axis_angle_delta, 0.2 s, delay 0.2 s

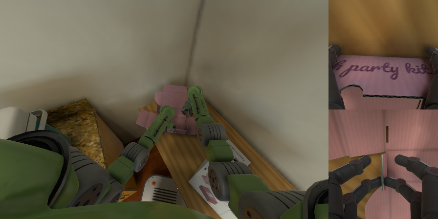R 646 -100 77, 9 0 -100, 0 100 0, 36, tips 18 -26 146, 18 26 147, -18 7 140, -18 -7 141. L 484 55 15, -2 0 -100, -4 100 0, 126, tips 19 74 146, 18 -74 146, -18 -74 147, -18 73 147. Base. Camera 103 12 817, 59 10 -80, 16 -99 0

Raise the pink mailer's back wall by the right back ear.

right position: -0.6 -0.1 0.1; rotation: 0.01 0.12 -0.99 0.5; gripper: 3.6; thumb: 0.0 0.0 0.0; index: 0.0 0.1 0.0; middle: 0.0 -1.2 -0.7; ring: 0.0 1.2 -0.6
left position: -0.3 0.2 -1.0; rotation: 0.12 0.97 0.20 1.6; thumb: 0.0 0.0 0.0; index: 0.0 0.0 0.0; middle: 0.0 1.3 0.4; ring: 0.0 -1.3 0.4
base: 0.0 0.0 0.0
